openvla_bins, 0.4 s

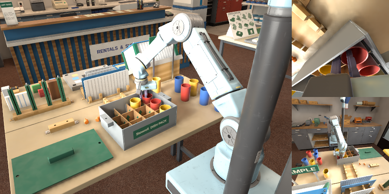R -19 4 1146, 4 87 49, 99 -8 6, 14. Base. Camera 661, -3 -87 -50

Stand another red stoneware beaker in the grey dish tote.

127 104 117 128 130 129 50 128 128 128
